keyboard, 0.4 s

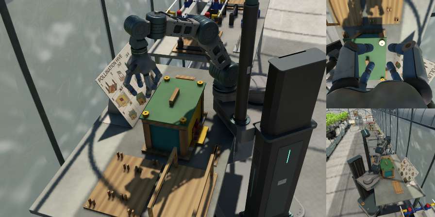R -128 738 1052, 0 100 0, -41 0 91, 60, tips 0 -39 158, 40 0 158, 0 40 158, -39 0 157. Base. Camera 1061, -4 62 78, 100 7 0

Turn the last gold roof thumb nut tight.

> d35 f19 s13
